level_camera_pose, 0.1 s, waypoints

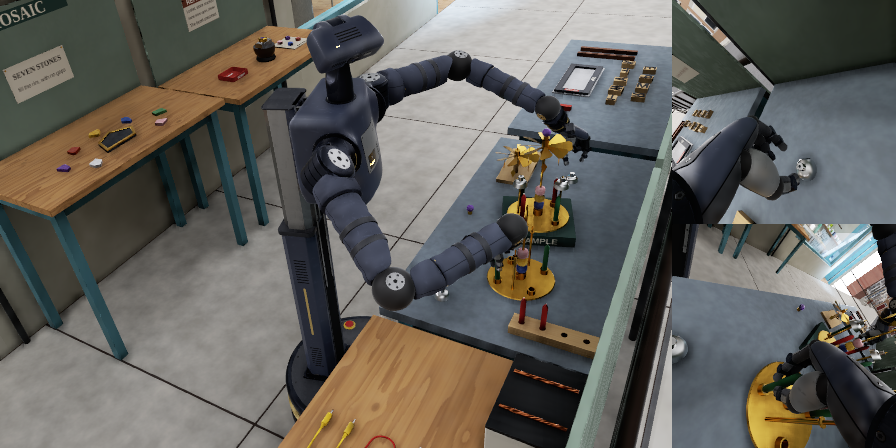R 314 1035 1206, 12 99 2, -6 -1 100, 3, tips 15 38 124, 24 56 125, 7 56 125, -10 43 56, -22 42 51. L 657 1022 1670, 0 100 0, -97 0 -23, 23, tips 15 -21 125, 15 -73 126, 7 -44 74, -10 -41 66, -21 -40 59. Base. Camera 1103, -6 58 81, 99 11 0
R579759551512599502494499600003t500500500i500500500m500500500r500500500l500500500 L664756668500600500403500477023t500500500i500500500m500500500r500500500l500500500 B500500500

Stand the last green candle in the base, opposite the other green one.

R579760551509600503494498600000t502518493i497489495m500493497l501500500 L664755668500600499403500477023t500499500m500500499r500500499
